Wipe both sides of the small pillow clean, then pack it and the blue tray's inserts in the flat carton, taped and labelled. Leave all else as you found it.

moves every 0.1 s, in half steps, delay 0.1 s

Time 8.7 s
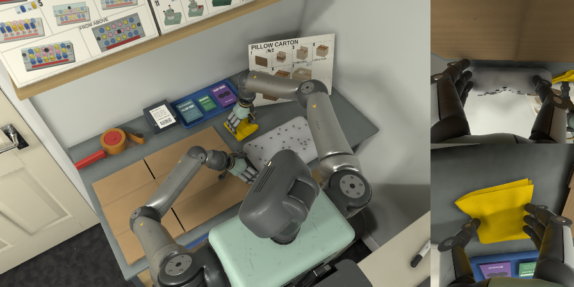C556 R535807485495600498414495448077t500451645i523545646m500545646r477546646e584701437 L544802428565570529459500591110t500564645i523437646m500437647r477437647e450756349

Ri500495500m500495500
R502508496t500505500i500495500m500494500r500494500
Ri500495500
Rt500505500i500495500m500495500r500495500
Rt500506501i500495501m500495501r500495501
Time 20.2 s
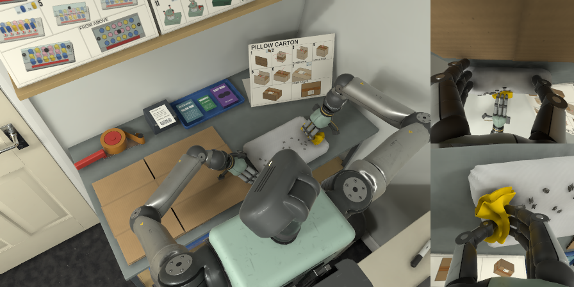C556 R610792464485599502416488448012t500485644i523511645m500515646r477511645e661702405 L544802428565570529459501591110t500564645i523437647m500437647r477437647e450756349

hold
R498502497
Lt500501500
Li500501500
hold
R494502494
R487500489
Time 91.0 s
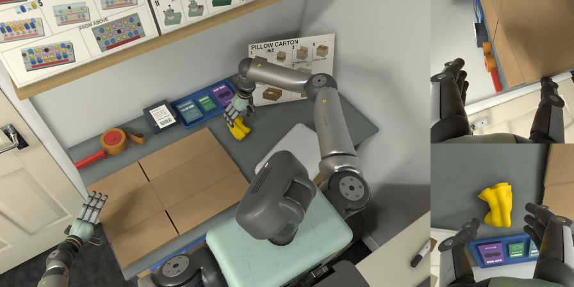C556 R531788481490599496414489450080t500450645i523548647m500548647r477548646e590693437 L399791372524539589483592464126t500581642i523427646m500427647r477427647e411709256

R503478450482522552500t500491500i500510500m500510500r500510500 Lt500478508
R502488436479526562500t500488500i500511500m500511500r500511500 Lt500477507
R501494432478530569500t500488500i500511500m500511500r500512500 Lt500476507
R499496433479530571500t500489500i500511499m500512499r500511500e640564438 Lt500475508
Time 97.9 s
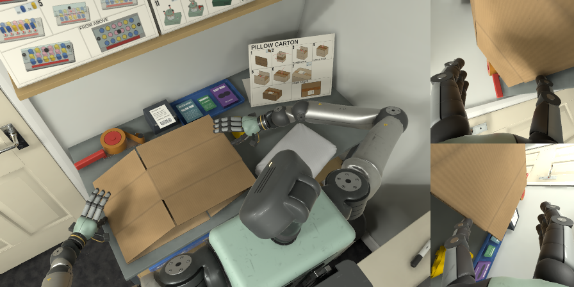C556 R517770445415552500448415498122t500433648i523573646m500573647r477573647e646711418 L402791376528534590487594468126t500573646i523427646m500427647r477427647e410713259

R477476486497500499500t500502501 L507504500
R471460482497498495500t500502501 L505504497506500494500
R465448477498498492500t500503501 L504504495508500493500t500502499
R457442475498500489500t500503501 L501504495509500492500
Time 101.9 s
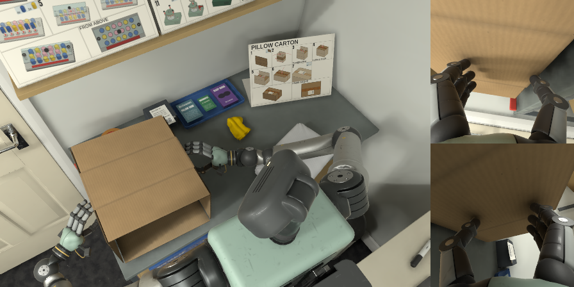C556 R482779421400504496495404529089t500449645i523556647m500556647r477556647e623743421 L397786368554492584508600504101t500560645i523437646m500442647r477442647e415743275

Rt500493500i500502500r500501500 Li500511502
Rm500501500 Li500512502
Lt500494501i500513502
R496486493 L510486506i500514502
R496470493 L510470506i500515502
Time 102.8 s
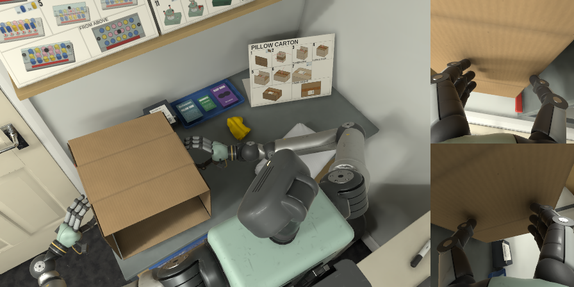C556 R482767422400508495491406533098t500442645i523556647m500557647r477557647e626734424 L398773369554493584512599501101t500560645i523438646m500442647r477442647e410724267

R508418509463498480500 L528422504463498480500i500518503
R514432515462498479500 L537436508460498480500i500517502
R519446524459498478500r500501500 L541446515460498480500
R521460527459496478500 L545458520460500480500t500493500
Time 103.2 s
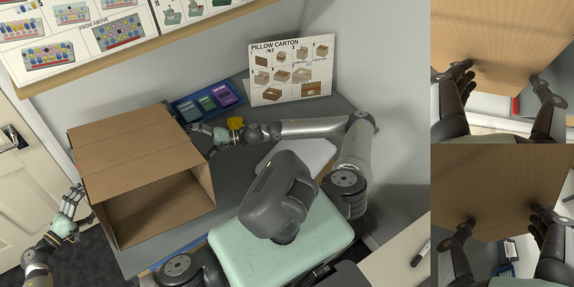C556 R484753425402520492479418553099t500440645i523556647m500557647r477557647e630725426 L402759370552505585526594478100t500560645i523442647m500442647r477442647e411709256

R522470533461496477500 L548468525460500480500
R525476534461498477500e494462510 L549474527460500480500
R528482535461498477500e492468510 L550478529460498480500i500513501
R529488536461496477500e486474511 L553482531460498480500
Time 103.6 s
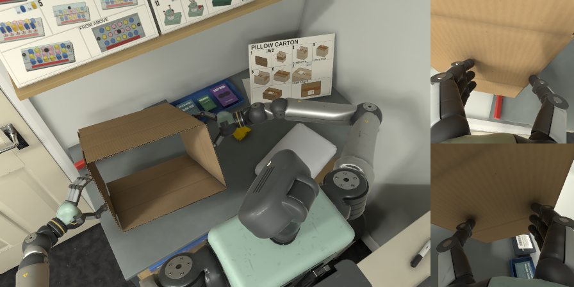C556 R490748432407533482466442574099t500440645i523557647m500557647r477558647e631716427 L409752374554520582542578453099t500559645i523444647m500442647r477442647e413703251

R530494538462496476500 L554486533459500478500t500495501
R532498542461496474500 L557490536461500477500t500496501i500511501
R530502543462496476500 L555494537462500479500i500510501
R533506543462496476500 L556496539462500479500i500509501
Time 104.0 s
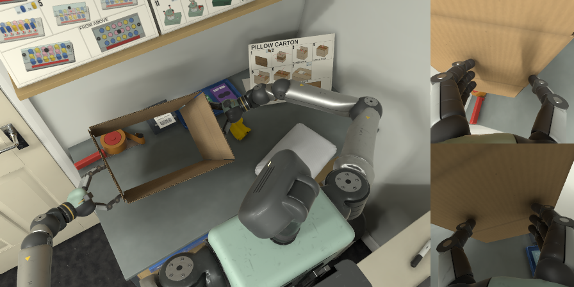C556 R498748442415542469456473586099t500441645i523558647m500557647r477558647e629711429 L419750381557533575556552435098t500558645i523445647m500442647r477442647e412703254

R531508540465496477500 L555500537464500479500t500497501i500508501
R528510535469496479500 L550504533467500480500
R521510527473498481500 L542506528474500483500i500507501
R517510520476498484500 L535508523477502486500t500498501i500506501
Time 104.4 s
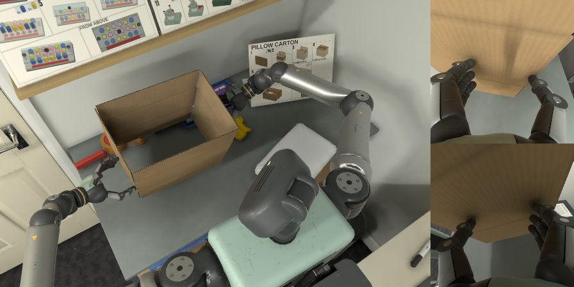C556 R505751452423546455451505587098t500441645i523558646m500557647r477558647e621708432 L428751388562542566564522426098t500558645i523445647m500442647r477442647e408707264

R513510513480498486500 L530506519481502488500t500498500
R509508511484500489500 L528506516485502490500t500499500i500505501
R506506506488500491500 L523504512489502493500e492502533
R501502502492500495500 L520500509492502495500i500504501
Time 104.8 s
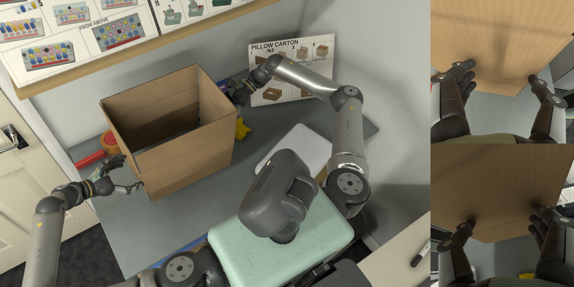C556 R509754457429546447452523585098t500441645i523558646m500557647r477558647e613705435 L433753392566545560566504425098t500558645i523445647m500442647r477442647e406710271

R498498497496500498500 Lt500501500
R497496495 Li500503500
L511498503
Li500502500
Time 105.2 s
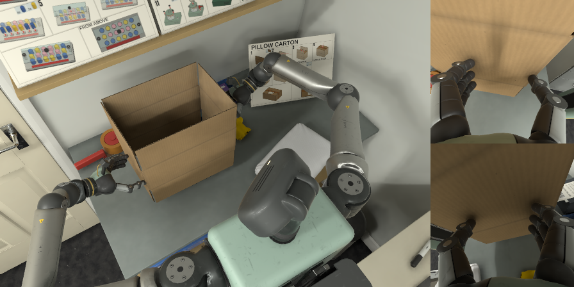C556 R510755458430546445452528584099t500441645i523558646m500557647r477558647e610704435 L434754393567546559566500425098t500558645i523445647m500442647r477442647e406709273

Lt500502500
R492502495500500500500 L509504504i500501501
R490510499500498500500 L509512504501500502500
R485522502500494500500 L509524504501496502500t500503499i500500501
R481530504500492500500 L507532503500496500500
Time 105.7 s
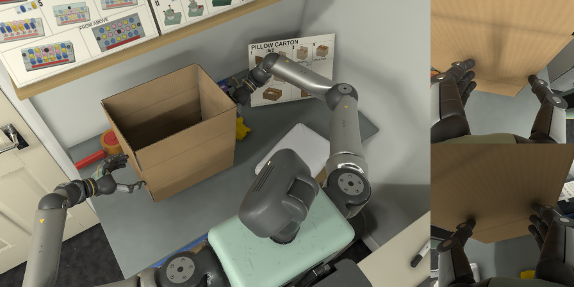C556 R510756458431546445452528583099t500441645i523558646m500557647r477558647e608704436 L434755393566546559567500426098t500558645i523444647m500442647r477442647e406710273

R480536505500494500500 L507538503500496500500i500499500
R483538503500494500500 L508540505501494502500t500503499
R492530491500488500500 L508530514501490502500
R500514477501482502500 L505516525503484501500
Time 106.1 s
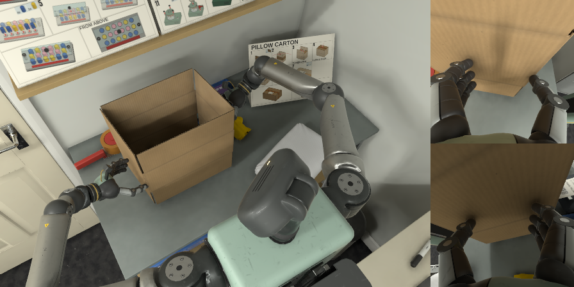C556 R507765460434546441447528580098t500441645i523558646m500557647r477558647e597705437 L434763394563546563571500429100t500560645i523442647m500442647r477442647e406712272

R499504479501486502500 L507506519503488501500
R499498494500498500500 L508500502500500500500t500501500i500504501
R493496511500510500500 L510498485500514500500
R489496525500520500500 L513498471501524502500t500500501i500507501
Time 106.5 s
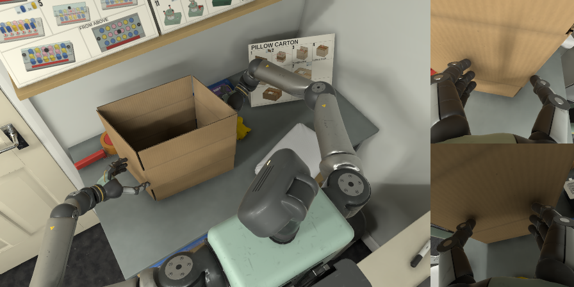C556 R507767458439546436441528576099t500441645i523558646m500557647r477558647e592704437 L433766397558545568576500435101t500561644i523438646m500442647r477442647e406713272

R493496527500520500500 L508498467501524502500t500499501i500508501
R502496522501516502500 L500496469500518500500t500498501
R514496520e512502500 L489498474498510501500
R525496518t500499500m500501500 L481500479i500499500
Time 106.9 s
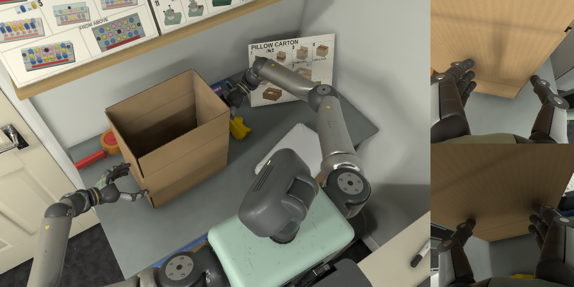C556 R506767464431546445452528583099t500441645i523558647m500557647r477558647e596707437 L434766390567545559566500425102t500561645i523444647m500442647r477442647e406712272

R523496514 L482498485500502500500i500497500
R513498506 L490498492
hold
L501498497
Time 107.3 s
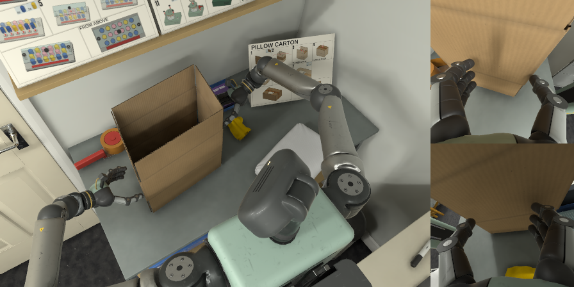C556 R509767467430546446453527584100t500440645i523558647m500558647r477558647e597706437 L431766387568545558565500424101t500560645i523443647m500442647r477442647e406712271

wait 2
R502498496 L501498497
hold
L501498497
R503498498
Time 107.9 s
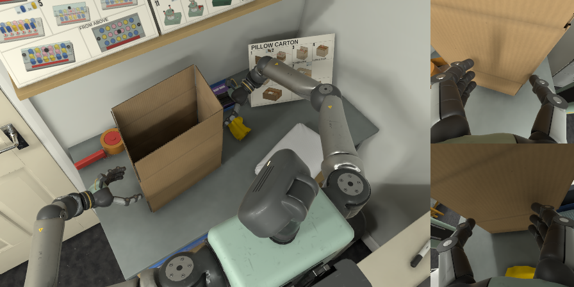C556 R509767467430546446453527584100t500440645i523558647m500558647r477558647e597706437 L430766387568546558565500424100t500560645i523443647m500442647r477442647e406711271

hold
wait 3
R500496496
hold
hold
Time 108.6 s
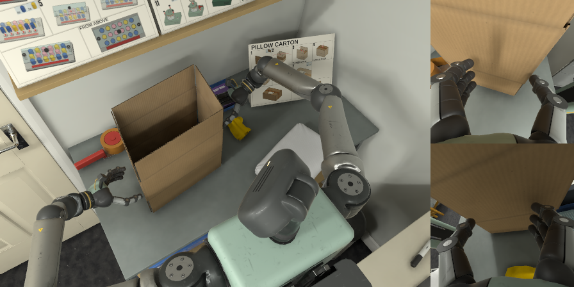C556 R509767467430546446453527584100t500440645i523558647m500558647r477558647e597706437 L430766387568546558565500424100t500560645i523443647m500442647r477442647e406711271

R501498495502502503500 L500498504500502500500
R501498495506504506500 L497498514500504500500
R501498495512508509500 L493498527500506500500
R501498495519510512500 L488498538500510500500
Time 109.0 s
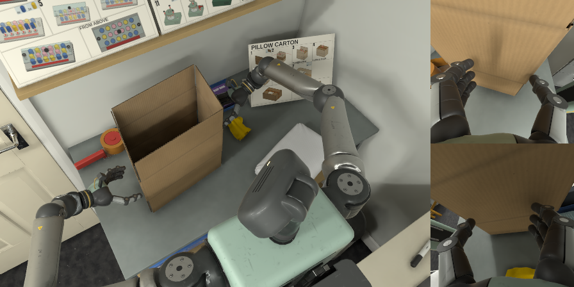C556 R509766467428546449454523586100t500440645i523558647m500558647r477558647e604708436 L429766389569545556563500422100t500560645i523443647m500442647r477442647e405713276

R501496495522512513500 L487496545500512500500
R498496492522512513500 L488496547500510500500
R493496492518510510500 L496498537500508500500
R489496490512506509500 L505498527500506500500
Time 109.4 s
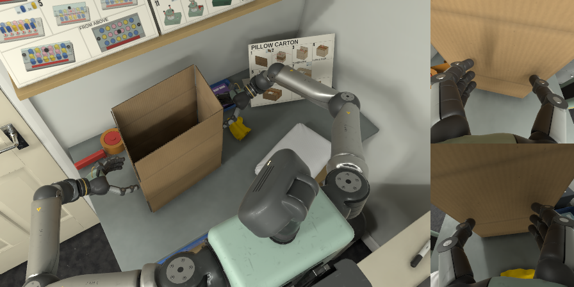C556 R508766466420546461459507591100t500440645i523558647m500558647r477558647e615713434 L426766397573545551558500418100t500560645i523443647m500442647r477442647e404714288

R487496489 L510498517
R486498488501502502500 L515498510
R489498490 L513498506
R491498489 L513498506
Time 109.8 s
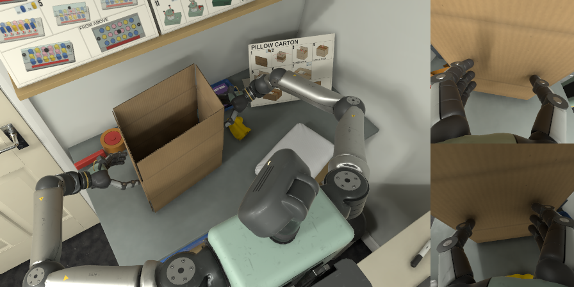C556 R506766465418545466462500593100t500440645i523558647m500558647r477558647e618716432 L427766401575545549555500416103t500563644i523443647m500442647r477442647e404715294

Lt500495501
L510496506500498500500t500493501
Rt500499499 Lt500491502
Lt500490502
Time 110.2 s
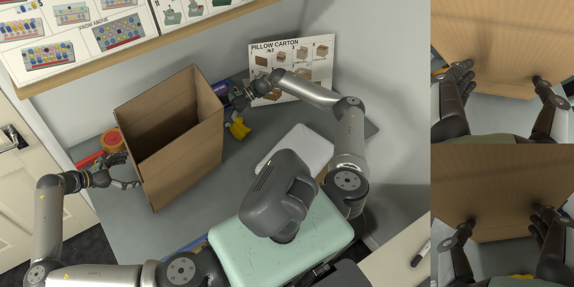C556 R506766465418545466462501592099t500441645i523559646m500558647r477558647e618716432 L428766402575545548553500416106t500565644i523443647m500442647r477442647e404715295

L509498504t500489502
R497498483501498502500t500498500 L508498505500492500500t500489502
R503498475501494502500i500497500 L507498503500488500500t500488502
R512498465500490500500 L505498504500484500500t500487502
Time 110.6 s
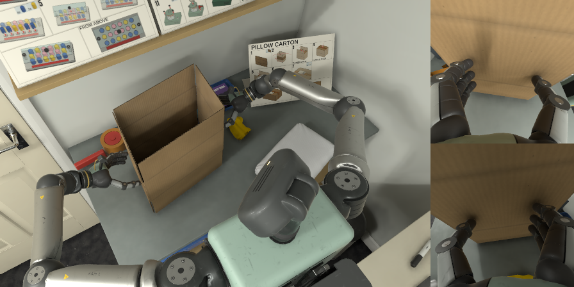C556 R507766463418545464460500591098t500442644i523560646m500558647r477558647e619715432 L428766402574546549555499417104t500563644i523442647m500442647r477442647e404715293

R518498456500486500500 L504498507501480502500
R518498452500478500500t500497501i500497501 L500498519503474501500t500488502
R516498453500474500500i500497501 L494498529502468499500
R512498453498470501500 L489500537500464500500
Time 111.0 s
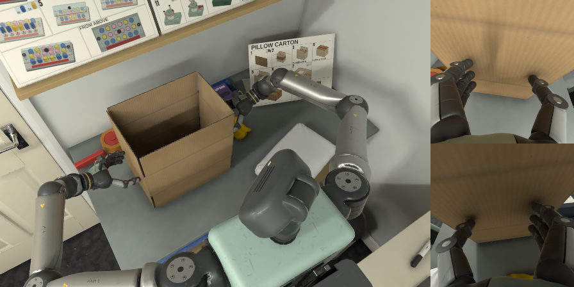C556 R511766456424545454448500586101t500440645i523557646m500558647r477558647e620714432 L426766404568546558565500424097t500557645i523441647m500442647r477442647e404716289

R511500456497470499500 L490500538500464500500
R507498468499480498500i500500501 L493500527502474499500t500499500
R504498484i500501501 L498498513503486501500t500501500
R496500505500506500500t500501500 L508498490501504502500t500503500
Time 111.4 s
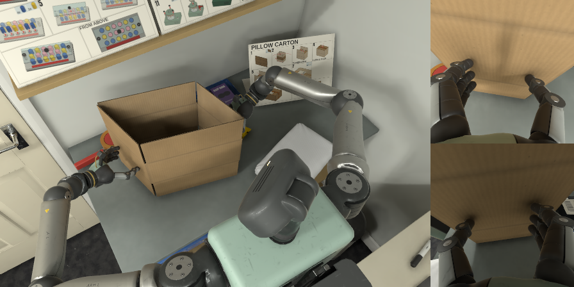C556 R514766449432545442435500576102t500439645i523557647m500558647r477558647e615710434 L423766411556545570578499438092t500552646i523442647m500442647r477442647e405719285

R488500523500520500500 L518498471500520500500t500505500
R484498533500528500500t500502500i500500499e522520489 L521498464500528500500t500506500
R486498534500530500500t500503500e524516490 L519498465500528500500t500507499
R493496527500522500500t500505500i500501499 L511498472500520500500t500508499
